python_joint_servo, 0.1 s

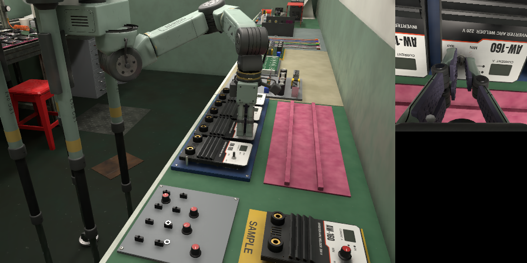R joints -49 109 86 116 71 86 -72, 644 -89 853, 0 0 -100, -7 100 0, 10. Torso joints 578. Base. Camera 735 -927 1264, -24 86 -45, 96 26 0
arm.servo_j([-0.847, 1.896, 1.493, 2.031, 1.245, 1.494, -1.254])
arm.gripper.move(0.010)
torso.move(0.578)
base.move(0.000, 0.000, 0.000)

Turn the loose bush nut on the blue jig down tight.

arm.servo_j([-0.846, 1.892, 1.495, 2.032, 1.250, 1.493, -1.238])
arm.gripper.move(0.007)
